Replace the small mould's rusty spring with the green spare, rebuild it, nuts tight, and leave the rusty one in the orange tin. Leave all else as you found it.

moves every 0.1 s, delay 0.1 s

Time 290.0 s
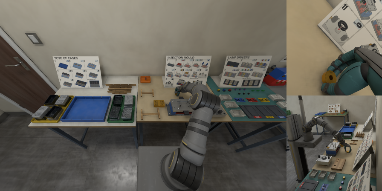C547 R579664405500600500501500600021t513523604i520557605m505556605e564579313 E500548

Rt501514496i499492498m500492498
Ri499491498
hold
Rt501514496
hold
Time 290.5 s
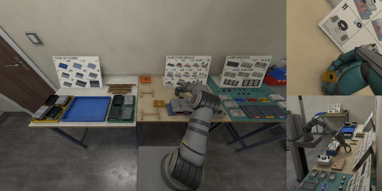C547 R579664405500600500501500600020t513523604i520556605m506555605e564579313 E500548

R500499500m499493497
R500494500
R500486500
R500473500
R500461499500497500500
R496452493500487500500
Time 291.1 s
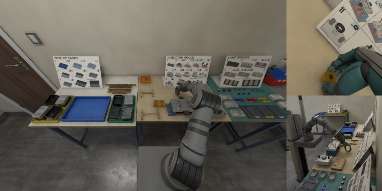C547 R579659405500600500501500600020t513523604i520556605m505555605e563575311 E500548

R493449486500474500500
R489458479500459500500
R486470474500448500500
R484482471500441501500
R483489469500439501500
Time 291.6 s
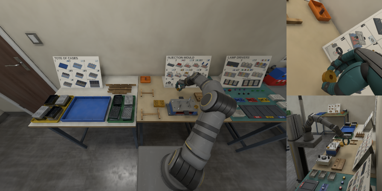C547 R574641397501600500452501587020t513523604i520556605m505555605e571572304 E500548

R483493469500439501500
R482495469500439501500
R483496469499439501500
R483496469499439501500
R483496469499439501500
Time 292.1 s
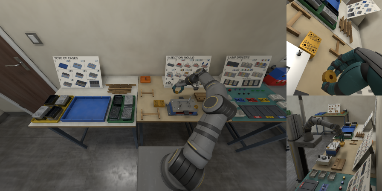C547 R567638384501600501401501514020t513523604i520556605m505555605e573581309 E500548

R482496469499440501500
R484499471499444500500
R486502476499452500500
R491508484499468500500
R495512492499483500500
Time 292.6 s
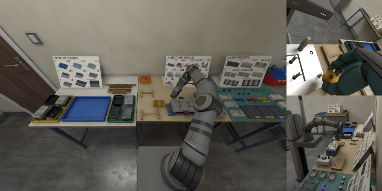C547 R560637372500600501422501437020t513523604i520556605m505555605e568583314 E500548

R498510496
R499505499
hold
R500500500
hold
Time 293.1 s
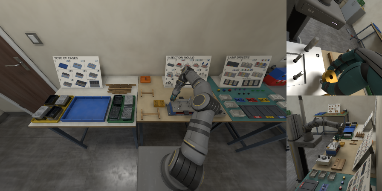C547 R559641371500600500428500430020t513523604i520556605m505555605e567584314 E500548

hold
R500500500500500499500
hold
R499500501
hold
R500501500
hold
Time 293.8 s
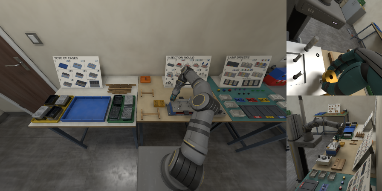C547 R559641371501600500428501430020t513523604i520556605m505555605e567584314 E500548

R501502500
R501502500
R500502500
R500502500
hold
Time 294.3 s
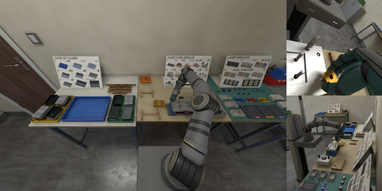C547 R559641371501600500428501430020t513523604i520556605m505555605e567584315 E500548

hold
R500500500
R500499500
R500498500
R500497500
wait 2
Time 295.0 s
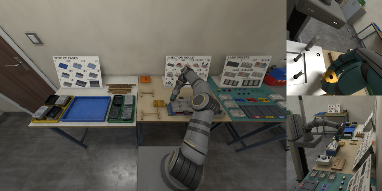C547 R559641371501600500428501430020t513523604i520556605m505555605e567584314 E500548

hold
R500499500499500498500
hold
R499499500499500498500
hold
R500500500
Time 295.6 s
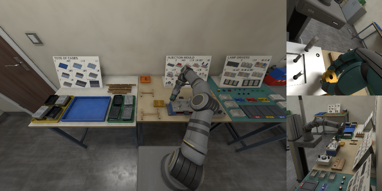C547 R559641371503600499428501430020t513523604i520556605m505555605e566584315 E500548

R500501500
R501502500
R500502500
R500502500
R500502500
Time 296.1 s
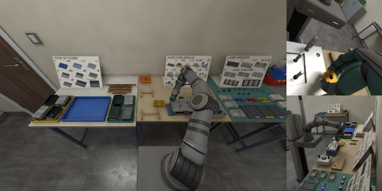C547 R559641371503600499428501430020t513523604i520556605m505555605e566584315 E500548

hold
hold
R500500500
R500499500
R500498500
R500497499
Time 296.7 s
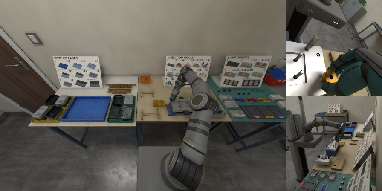C547 R559641371503600499428501430020t513523604i520556605m505555605e566584315 E500548

hold
R501498500
Rt500515495i498491497
hold
R500499500
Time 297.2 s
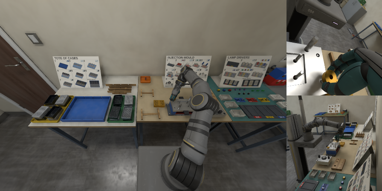C547 R559641371503600499428501430020t512523604i519556605m505555605e566584315 E500548

hold
R500499499
R499499499501500499500
hold
hold
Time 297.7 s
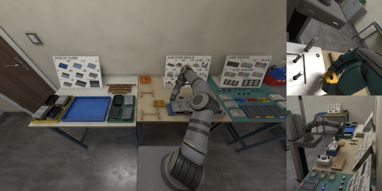C547 R559641371504600500428503430020t512523604i519555605m505555605e566583314 E500548

R500501500
R501502500
hold
R501502500
R500502500
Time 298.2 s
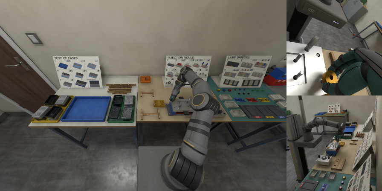C547 R559641371504600500428503430020t512523604i519555605m505555605e567583314 E500548

R500502500
hold
hold
R500500500
R500499500
R500498500
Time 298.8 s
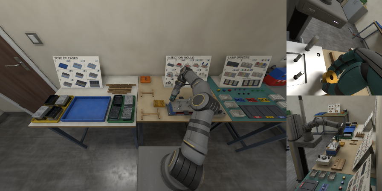C547 R559642371504600500428503430020t512523604i519555605m505554605e567583315 E500548

R500497500
hold
hold
hold
hold
R501499499500500501500
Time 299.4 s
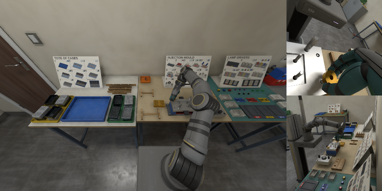C547 R559641371504600500428503430020t512523604i519555605m505554605e567583314 E500548

R501499499500500502500t502515496m500495498
R501499499500500503500
R500500499500500503500
hold
hold
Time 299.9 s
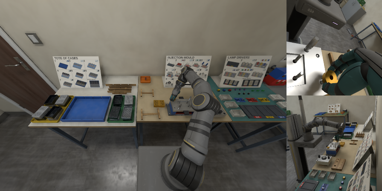C547 R559641370501600500428500430020t512523604i519555605m505555605e567584314 E500548

R500500500
R501501500
R501502500
R501502500
R500502500
R500502500
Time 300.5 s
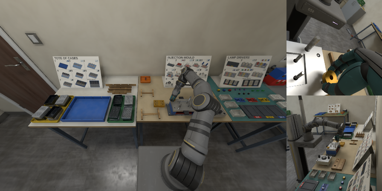C547 R559642370500600500428500430020t512523604i519555605m505555605e568584314 E500548

hold
hold
hold
R500501500t503518495m500493498
R500503500t503519494i499491497
R500504500500500501500
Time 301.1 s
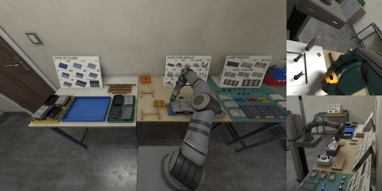C547 R559642370501600500428500430020t513523604i519556605m505555605e568584314 E500548

R500504500501503501500i499490497m500492497
R500503500501513501500
R500501500500526500500
R500501500500544500500
R500501500500558500500
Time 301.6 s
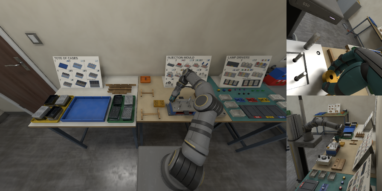C547 R559644370500600500416500445019t513523604i520556605m505554605e571581310 E500548

R500500500500567500500
R500500500500570501500
R499500500500571501500
R499500500500572501500
R499501501500572500500
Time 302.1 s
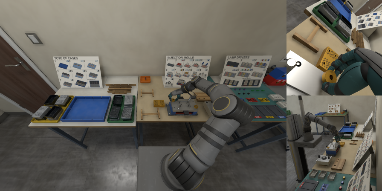C547 R558644371500600500414500552019t513523604i520555605m505554605e570562291 E500548

R500501501500570500500
R500501501500561500500
R500501501500551500500
R500501501500544500500
R500501501500539500500
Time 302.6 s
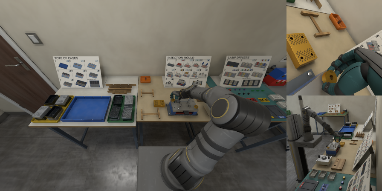C547 R559644371500600500482500598019t512523604i520555605m505554605e554551283 E500548

R500501501500534500500
R500501501500530499500e465498504
R500501501500528499500
R500501501500527499500
R500501501499531499500e466504509
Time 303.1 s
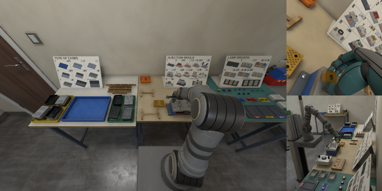C547 R559644370499600500532500595019t513523604i520555605m505554605e538549284 E500548

R500501502499538499500
R501501502499545498500
R501500502499553498500
R501500502499561498500
R501500502499567498500
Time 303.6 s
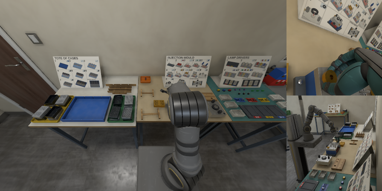C547 R559644370498600500582502557019t513523604i520555605m505554605e523555291 E500548

R501500501499570498500
R501500501499571499500
R501501501499571499500
R501501501498571500500
R500501501498571500500
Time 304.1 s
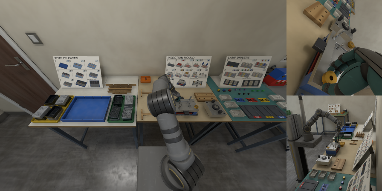C547 R559644370499600502589501455019t511522604i519554604m505554604e517572310 E500548

R500501501498563500500
R500501500498551500500t506521494i499492498
R500500500498534501500
hold
hold
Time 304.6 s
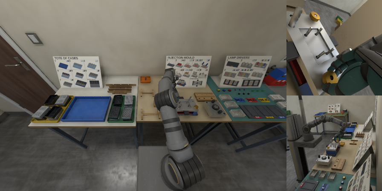C547 R559644370500600501530501405019t512523604i520555605m505554605e527584320 E500548

Rt505519494
Rt505518495m500494498
Rt504516495i499492498
R501500501500492500500t502508498i500496499m500497499
R501500501500480500500t499500500i500501500m500500499
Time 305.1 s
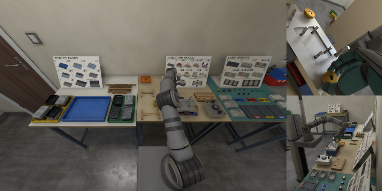C547 R559644370499600500527501404020t512523604i520555605m505554605e527584321 E500548

R500499501500461499500t500499500m500501500
R500499501500444499500t500498500i500501500m500501500
R500499501500432499500t501498500i500502500m500502500
R500499501500427499500t500497500i500503500m500503500
R499499500499425499500t500495500i500506500m501506500
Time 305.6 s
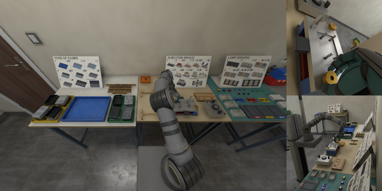C547 R559644371499600501583501444025t512520604i520558605m505557605e516571308 E500548

R499499499500425499500t500496500i500504500
R499499499500425499500i500503500
R499499500500425499500m500501500
R498499500500432499500
R499499500500443500500
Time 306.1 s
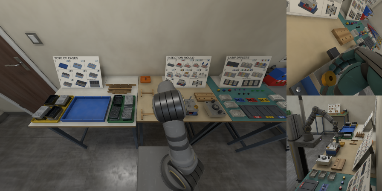C547 R559644370499600500587501550034t512516604i520563605m505563605e524554290 E500548

R499500500500452500500
R500500500500457500500
R501499501501462500500
R502498501501467500500
R502497501501471500500e533499494
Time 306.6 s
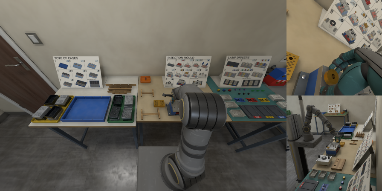C547 R558645370499600499535501594035t512516604i520563605m505563605e540549284 E500548

R501497501501472500500
R500498502500471500500
R500499502500464501500e535507500
R500498502500454501500
R500498502501444502500
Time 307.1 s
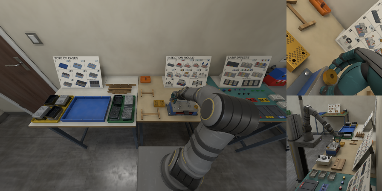C547 R559644370501600499481501598035t512516604i520563605m505563605e554551283 E500548

R500497503501435502500
R501498502501430502500
R501499501501427501500
R502500500500426501500
R502501500500425500500
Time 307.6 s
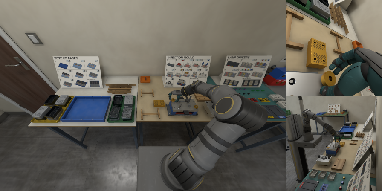C547 R558643371500600501410499544035t512516604i520563605m505563605e571564294 E500548

R502502500499425499500
R502502500499426499500
R501501500499430499500
R501501500499441499500
R500500499499456498500t501504500i500496500m500496500
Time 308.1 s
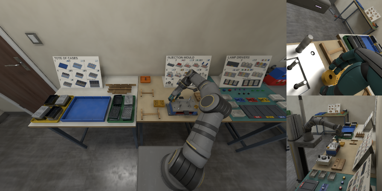C547 R559643371498600502420500440035t512516604i520563605m505563605e569583313 E500548

R500500499498475498500t501505500i500495500m500495500
Rt500505500m500495500
Rt500505500i500495500m500495500
Rt500504500i500496500m500496500
Rt500501500i500499500m500499500
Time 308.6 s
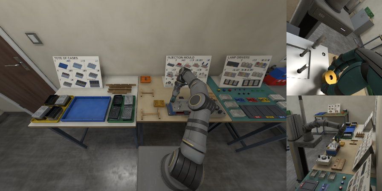C547 R559643370499600500441500419024t513521604i520558605m505558606e565586317 E500548

Rt501506498i500497499m500497498
Rt501514496i499494498m500493497
R501500500500503500500t502518494i499491497m500491496
R501500500500515500500
R501500500500530500500t502517494i499490497m499489496
R500500500500549500500
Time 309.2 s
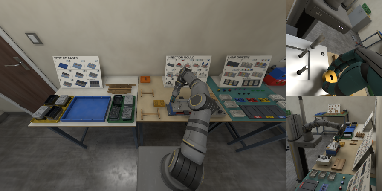C547 R559643370500600500429500429020t513524604i520556605m505557605e567585315 E500548

R500500500500563500500i498491498
R500499500500571500500t501517495m500490497
R500499500500574501500
R500499500500574501500
R500500500500574501500
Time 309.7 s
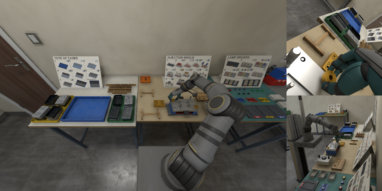C547 R559643371500600500403500523020t514523604i520555605m505556605e573567297 E500548

R500500500500574500500
R500500500500573500500
R500500500500568499500
R501501500499563499500
R501501500500552500500
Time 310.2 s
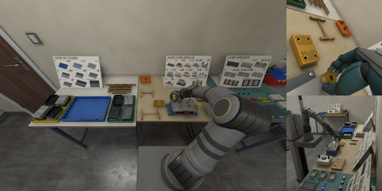C547 R559644370500600499474501596020t513524604i520555605m505556605e556552283 E500548

R501501500501541500500
R501501500501532500500
R500501501500528499500
R500501501499527499500e469500505
R500501501499529499500
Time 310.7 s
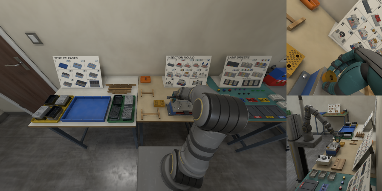C547 R558643370499600500527500596020t512524604i520555605m505556605e541549283 E500548

R501501501499533499500e469504508
R501500501499538499500
R501500501499541498500
R502500501499550498500
R502500501499560498500
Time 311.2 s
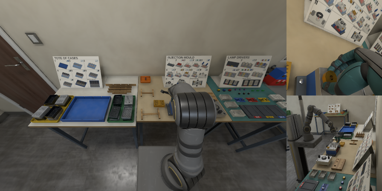C547 R558643370497600501576502566020t513524604i520556605m505556605e528552288 E500548

R502500501499569498500
R501500501498573498500
R501500501498574499500
R501500501498574499500
R501500501498573500500
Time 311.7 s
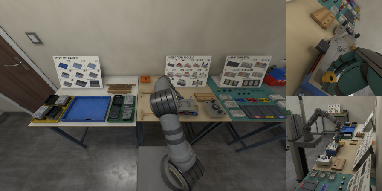C547 R559643371499600502593502464020t512523604i520555605m505556605e518567306 E500548

R500500501498572500500
R500500501498563500500t502517494i499493498m500492497
R500500500498550500500
R500500500498531500500
R500500500499515500500t502517494m500490496
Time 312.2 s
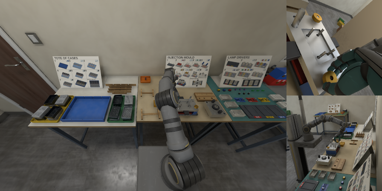C547 R559644371500600501531501405020t512524604i520555605m505557605e527584320 E500548

Ri499492497
hold
hold
R500499500500487500500t501511497i499495499m500494498
R500499500500473500500t500502500i500499500m500499500
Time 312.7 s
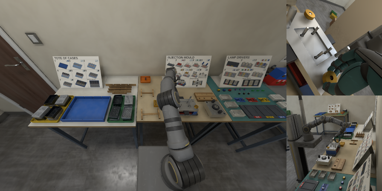C547 R559644371500600500530500405020t512524604i520555605m506557605e527584320 E500548

R500499500500454500500t500499500i500501500m500501500
R500499500500439500500t499498500i500501500m500502500
R500499500500430500500t499498500i500502500m500502500
R500499499500426499500t499498500i500503500m500503500
R500499499500425499500t500495500i500506500m500505500
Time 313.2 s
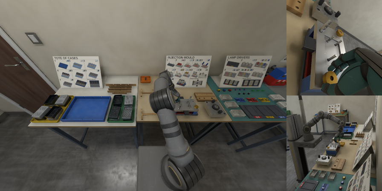C547 R559643371499600500592501462026t512521604i520558605m506560605e517569307 E500548

R500499499500425499500i500505500m500503500
R500500499500425500500t501496500i500503500
R500501499500427500500
R499501499501437500500
R499500499501447500500
